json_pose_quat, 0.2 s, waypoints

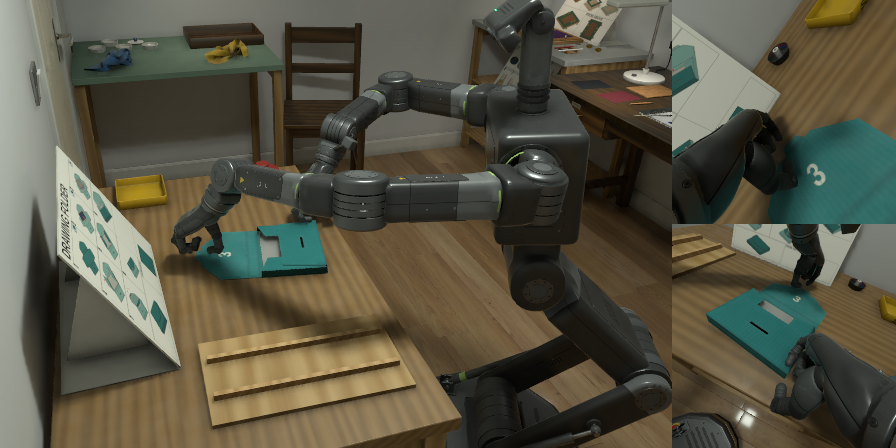R 470 -9 20, -27 28 -92, 86 50 -10, 17, tips 17 24 106, 17 68 107, 6 44 74, -10 40 66, -22 39 60. L 703 163 14, -8 0 -100, -100 -1 8, 17, tips 17 -25 107, 17 -70 107, 6 -44 74, -10 -40 66, -22 -39 60. Base. Camera 294 1321 783, 9 -86 -50, -99 -11 2
{"right": {"position": [0.470, -0.009, 0.020], "rotation": [0.189, -0.497, -0.845, -0.054], "gripper": 0.017, "thumb": [0.017, 0.024, 0.106], "index": [0.017, 0.068, 0.107], "middle": [0.006, 0.044, 0.074], "ring": [-0.010, 0.040, 0.066], "little": [-0.022, 0.039, 0.060]}, "left": {"position": [0.703, 0.163, 0.014], "rotation": [0.029, 0.709, -0.704, -0.029], "gripper": 0.017, "thumb": [0.017, -0.025, 0.107], "index": [0.017, -0.070, 0.107], "middle": [0.006, -0.044, 0.074], "ring": [-0.010, -0.040, 0.066], "little": [-0.022, -0.039, 0.060]}, "base": [0.000, 0.000, 0.000]}

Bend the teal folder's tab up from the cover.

{"right": {"position": [0.470, -0.010, 0.016], "rotation": [0.191, -0.497, -0.845, -0.049], "gripper": 0.019, "thumb": [0.016, 0.024, 0.106], "index": [0.016, 0.072, 0.110], "ring": [-0.010, 0.040, 0.067], "little": [-0.021, 0.039, 0.060]}, "left": {"position": [0.707, 0.164, 0.013], "rotation": [0.025, 0.709, -0.704, -0.026], "middle": [0.006, -0.044, 0.075], "little": [-0.021, -0.039, 0.060]}}
